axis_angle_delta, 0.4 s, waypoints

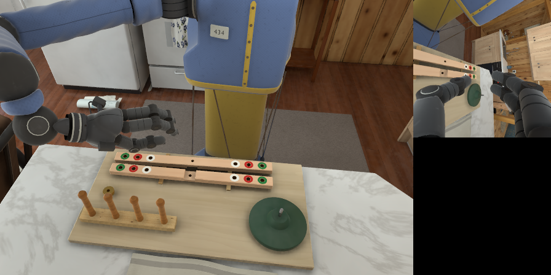R 653 -109 251, -50 75 -44, 2 52 86, 41, tips 0 -34 176, 15 29 178, -15 29 178. Base. Camera 1133 89 764, -68 -13 -72, -19 98 0

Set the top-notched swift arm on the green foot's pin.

position: -0.9 2.3 -3.0; rotation: -0.04 -0.81 0.58 25.8; gripper: 4.0; thumb: 0.0 0.2 0.0; index: 0.0 0.2 0.0; middle: 0.0 0.2 0.0
base: 0.0 0.0 0.0
